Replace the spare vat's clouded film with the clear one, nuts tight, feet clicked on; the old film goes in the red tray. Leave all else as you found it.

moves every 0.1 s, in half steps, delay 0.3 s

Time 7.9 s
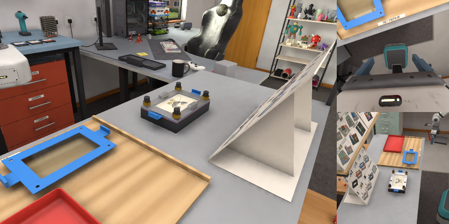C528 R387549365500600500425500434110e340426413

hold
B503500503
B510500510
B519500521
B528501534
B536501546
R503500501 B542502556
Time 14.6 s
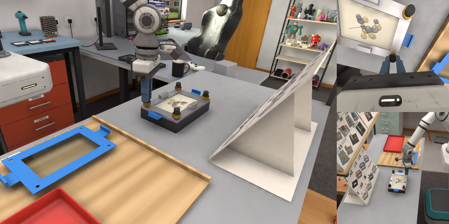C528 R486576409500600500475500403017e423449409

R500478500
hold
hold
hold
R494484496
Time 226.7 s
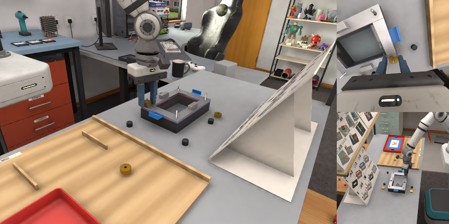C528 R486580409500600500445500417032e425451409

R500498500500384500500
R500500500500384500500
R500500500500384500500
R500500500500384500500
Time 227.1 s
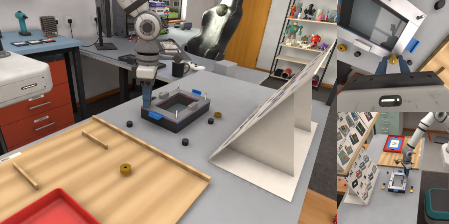C528 R487580409500600500526500403032e425451409

R497498499500384500500
R497500499500386500500
R500500500499386498500
R500500500499384498500
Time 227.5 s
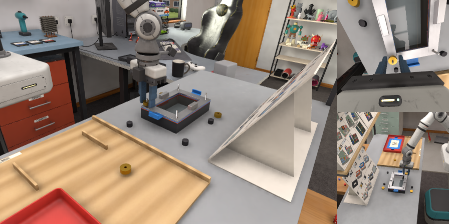C528 R487580409500600500584500446032e425451408

R500498500500384500500
R500498500500384500500
R500500500500384500500
R500500500500410500481
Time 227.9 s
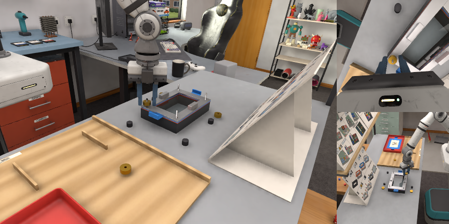C528 R486580409500600500596500528032e425451408

R500500500500456500500
hold
hold
hold
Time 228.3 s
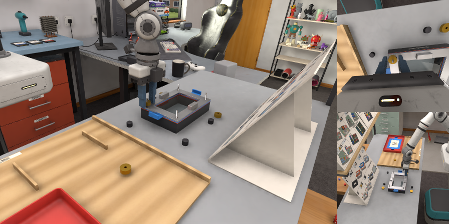C528 R487580409500600500554500584026e426451408

hold
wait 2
R501500502500546500500
R501500502500594500500
R501500502500614500500
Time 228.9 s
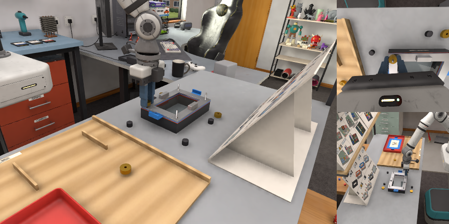C528 R487580409500600500554500584022e426451408

R501500502500616500500
R501500502500616500500
R501500502500616500500
R501500502500616500500
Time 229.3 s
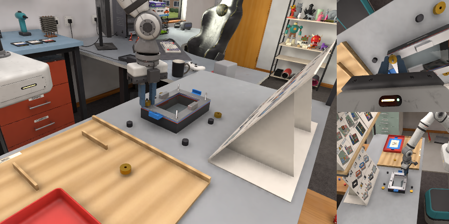C528 R486580409500600500597500525022e425451408

R501500502500616500500
R503500501500616500500
R503500501500616500500
R503500501500616500500
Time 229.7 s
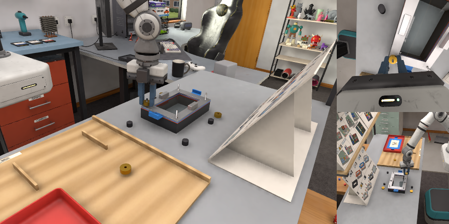C528 R486580409500600500589500454022e425451408

R503500501500618500500
R503500501500618500500
R503500501500616500500
R503500501500616500500
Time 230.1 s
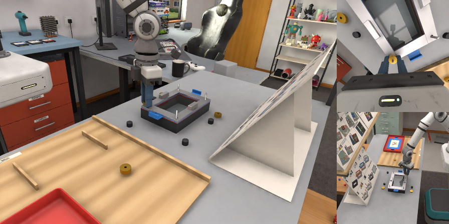C528 R486580409500600500524500403022e425451409

R502500499500616500500
R502500499500616500500
R502500499500616500500
R502500499500616500500
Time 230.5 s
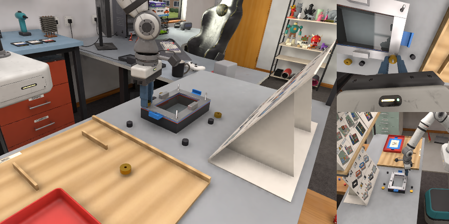C528 R486580409500600500435500424022e425451409

R502500499500612500500
R502500499500594500500
R502500499500570500500
R500500500500550500500
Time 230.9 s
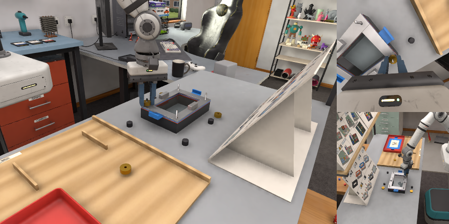C528 R486580409500600500400500496022e426451409

R500500500500536500500
R500500500500522500500
hold
hold
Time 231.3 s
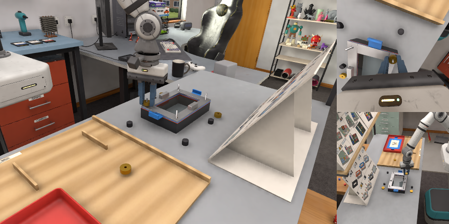C528 R486580409500600500405500532022e426451409

R499500498500504500516
hold
hold
hold
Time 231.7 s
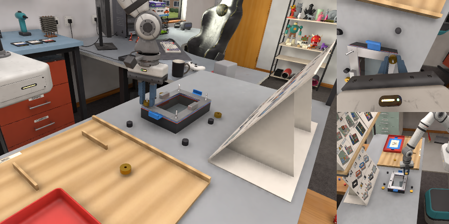C528 R486580409500600500407500537023e426451409

R500500500
hold
R501496502500496500500
R504478501500474500500
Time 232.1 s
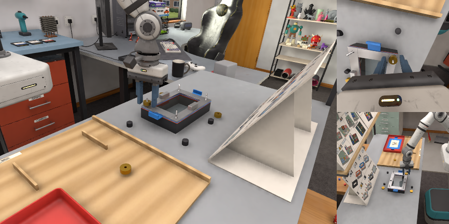C528 R486580409500600500408500538039e426451408

R515460501500448500500
R541456503500424500500
R568468507500408500500
R592486512500400500500
R607496511500396500500
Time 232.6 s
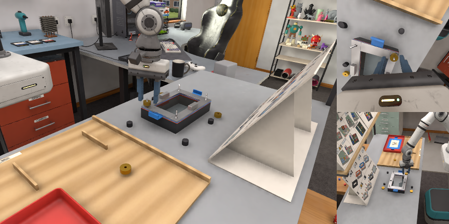C528 R489575409500600500401500513039e424450409

R611500512500394500500
R613500511500394500500
R614500513499394498500
R611500512501396497500
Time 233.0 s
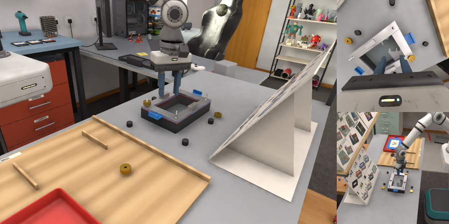C528 R509572411500600500418500443039e435462410

R599502512502406499500
R587504509500418500500
R568520507499438498500
R544542505499460498500
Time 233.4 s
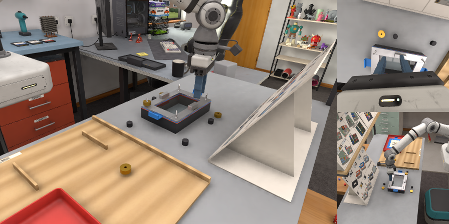C528 R532572414499600500480500402039e447483411

R522552503501478497500
R509548501
R503532501
hold
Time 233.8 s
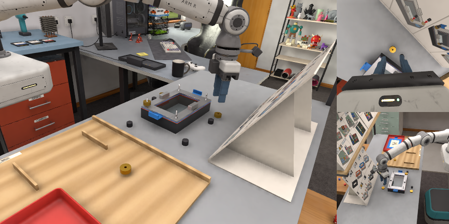C528 R545579415499600500521500402039e453505412

R500502500
hold
hold
hold
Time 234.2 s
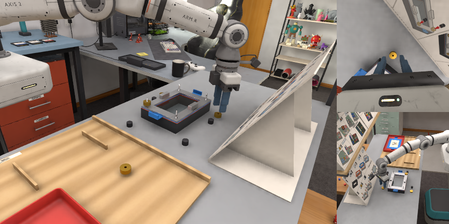C528 R545583415500600500522500402039e454508412

R500516500
R499534498
R499540498
R500528500
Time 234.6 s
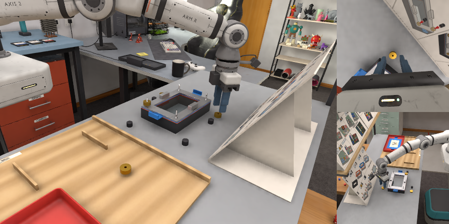C528 R545584415500600500521500402039e454508412

R498514501
hold
R500500500
hold
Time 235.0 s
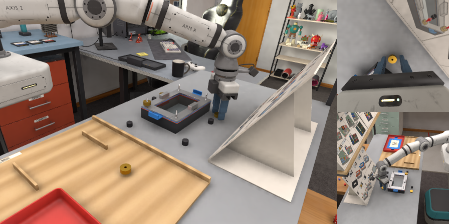C528 R545591415500600500521500402039e454512412

R500500500500500500475
hold
hold
hold
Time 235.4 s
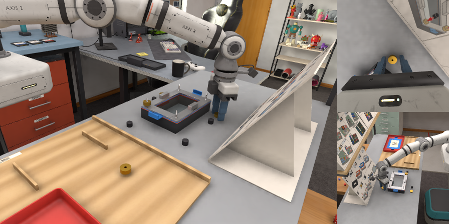C528 R545591415500600500521500402039e454512412

hold
hold
hold
hold
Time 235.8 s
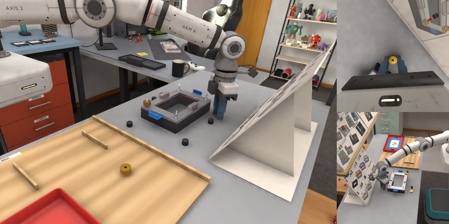C528 R545591415500600500521500402022e454512412

R500488500500474500500
R500474500500446500500
R500458500500420500500
R498452501500400500500
R500446500500390500500
R498446501500386500500
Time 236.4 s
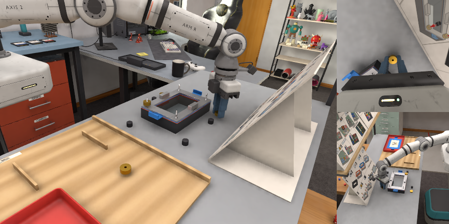C528 R545586415500600500554500416022e454509411

R501446502499384498500
R497450503500384500500
R489462512500386500500
R480476523500386500500
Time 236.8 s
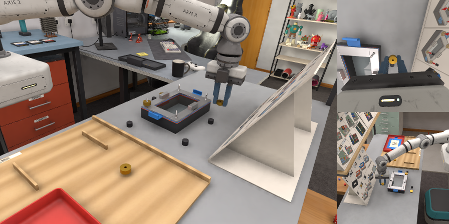C528 R545576415500600500596500472022e453503412

R471488533500384500500
R466494537500386500500
R468498536500394500500
R471500533500404500500
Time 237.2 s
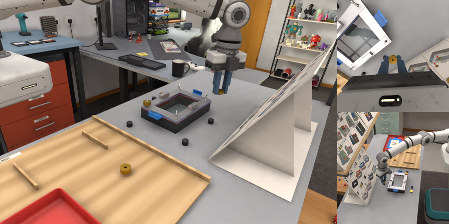C528 R542570418500600500585500553022e450493414

R480506521500426500500
R490510509502450499500
R499506503502474499500
R500502500500490500500
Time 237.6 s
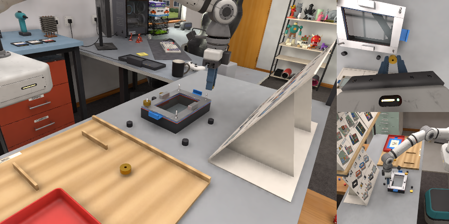C528 R536570425500600500526500596022e447484417

hold
hold
hold
hold
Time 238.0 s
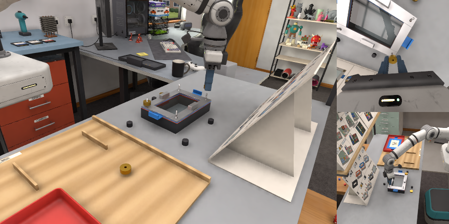C528 R535571426500600500509500600022e447484417

hold
R501508496
R500518494
R501522496
R499518498
R500510500
hold
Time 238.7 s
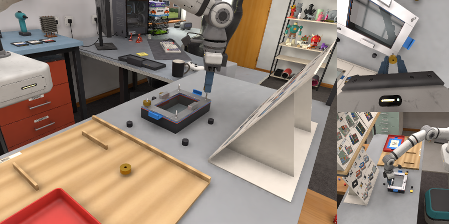C528 R535573425500600500510500600022e448486417

hold
hold
R500510500
R500518500
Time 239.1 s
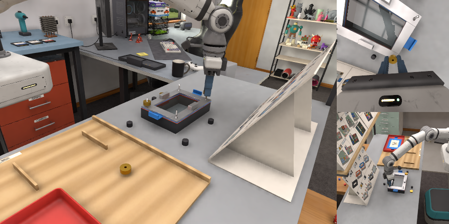C528 R536575425500600500510500600022e448487417

R500522500
R498516501
R498508501
R500502500500508500500
R500502500500546500500
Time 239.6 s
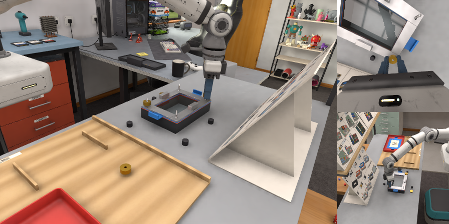C528 R536579425500600500510500600022e449489417

R499502498500588500500
R499502498500610500500
R499502498500616500500
R500502500500616500500
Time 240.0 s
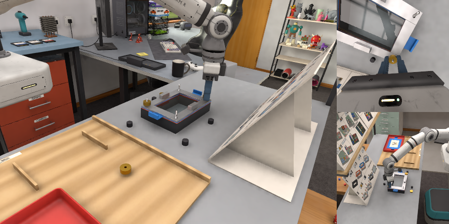C528 R536580425500600500531500595022e449489417

R500502500500614500500
R500502500500614500500
R500502500500616500500
R500502500500616500500
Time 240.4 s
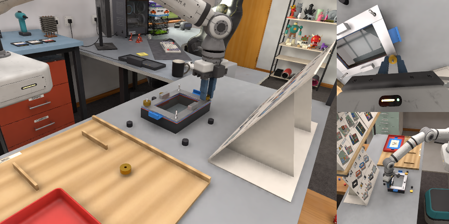C528 R535580425500600500595500531022e449489417

R500502500500616500500
R500502500500614500500
R500502500500614500500
R500502500500616500500
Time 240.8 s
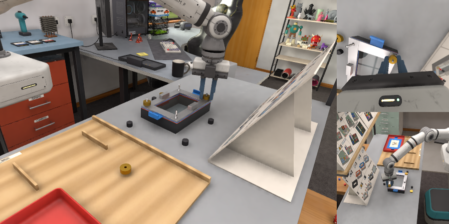C528 R535580425500600500591500459022e449488417

R500502500500616500500
R500502500500614500500
R500502500500614500500
R500502500500616500500
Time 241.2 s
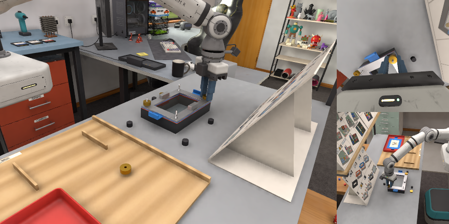C528 R535580425500600500530500405022e448488417

R500502500500616500500
R500502500500616500500
R500502500500616500500
R500502500500614500500
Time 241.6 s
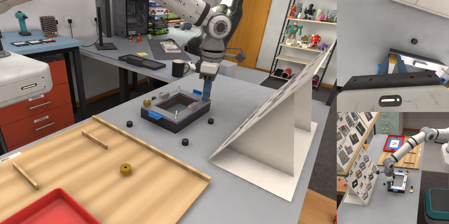C528 R535580425500600500449500414022e448488417

R500502500500614500500
R499502498500616500500
R499502498500616500500
R499502498500614500500
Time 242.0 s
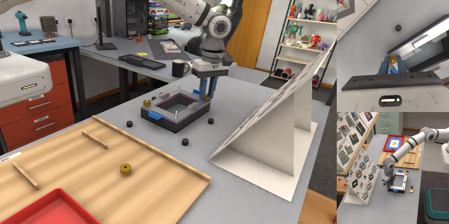C528 R535580425500600500400500491022e449489417

R499502498500614500500
R499502498500616500500
R499502498500608500500
R499502498500568500500
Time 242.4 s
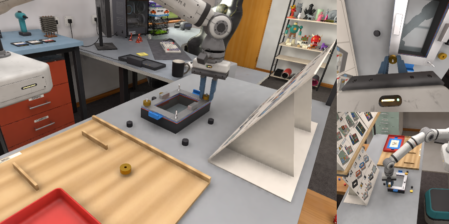C528 R536580425500600500420500560022e449489417

R499502498500526500500
hold
hold
R499502498500498500510
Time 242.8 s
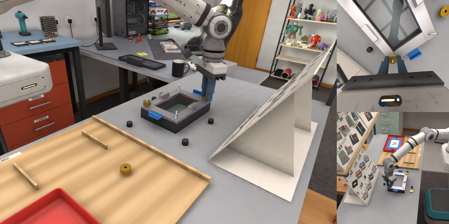C528 R536580425500600500470500595022e449489417

hold
hold
hold
R501498502500492500500
R499498503500452500500
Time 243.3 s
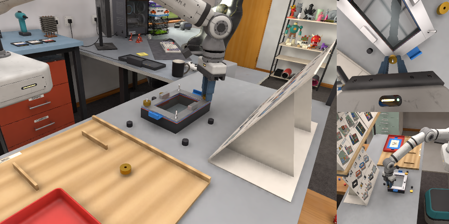C528 R535580425500600500470500596029e449489417

R498498501500410500500
R500500500500388500500
R500500500500384500500
R500500500500382500500
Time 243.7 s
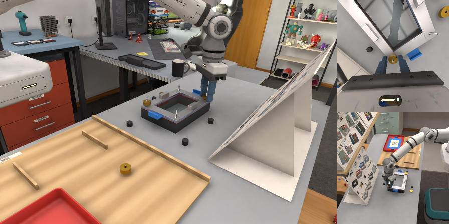C528 R535580425500600500441500580032e449489417

R500498500500382500500
R500498500500384500500
R498500501500384500500
R498500501500382500500
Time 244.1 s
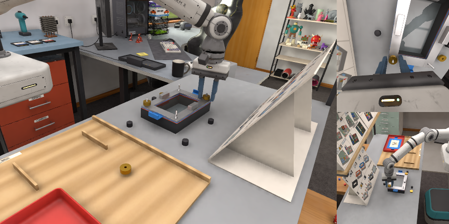C528 R535580425500600500402500518032e449489417

R500498500500382500500
R500498500500384500500
R500500500500384500500
R500500500500384500500
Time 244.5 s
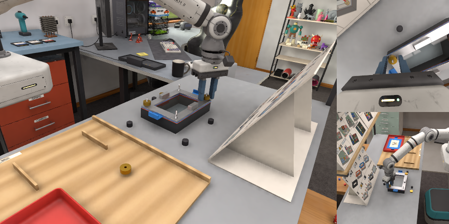C528 R535580425500600500422500438032e448488417

R500498500500382500500
R500498500500382500500
R500498500500384500500
R500500500500384500500
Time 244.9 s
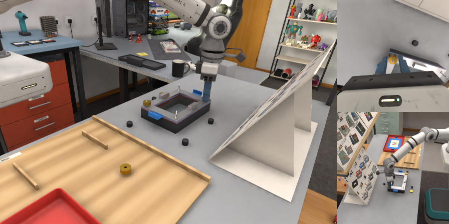C528 R535580425500600500506500400032e448488417

R500500500500384500500
R500500500500382500500
R500500500500382500500
R497500499500384500500
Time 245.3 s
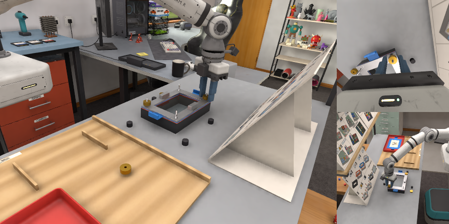C528 R535580425500600500573500431032e449489417

R497500499500392500481
R500498500499430498500
hold
R500500500500496500500
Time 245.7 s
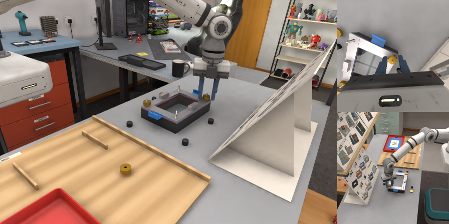C528 R535580425500600500598500518032e449489417

hold
hold
R500500500500508500500
R500500500500548500500
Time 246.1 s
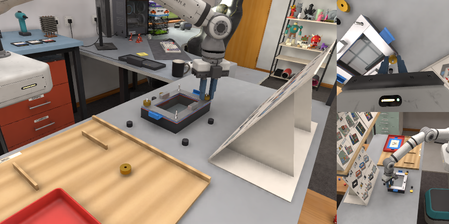C528 R535580425500600500595500530022e449489417

R500500500500592500500
R500500500500612500500
R500500500500616500500
R500500500500616500500
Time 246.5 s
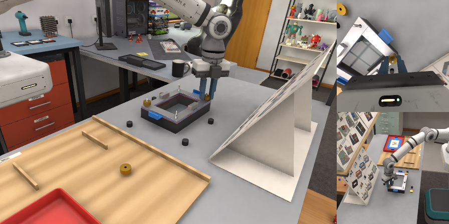C528 R535580425500600500600500507022e449488417

R500500500500616500500
R500500500500618500500
R500500500500618500500
R500500500500618500500
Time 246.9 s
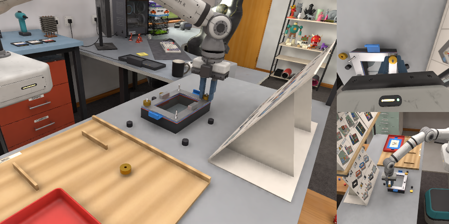C528 R535580425500600500571500430022e448488417

R500500500500616500500
R500500500500616500500
R500500500500618500500
R500500500500618500500
